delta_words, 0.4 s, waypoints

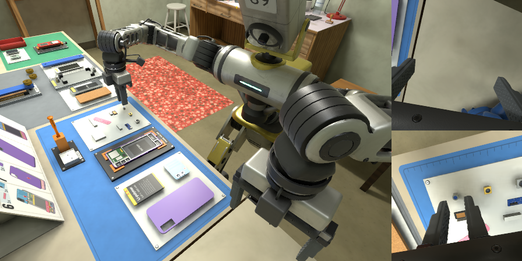R -247 477 695, 0 100 0, 64 0 -77, 22. L 126 346 171, 0 100 0, 73 0 -68, 110. Base. Camera 523, 3 66 75, 100 -4 0

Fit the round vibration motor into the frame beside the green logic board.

R left 1 down 24 away 2 tipaway 0 L right 0 B500500500
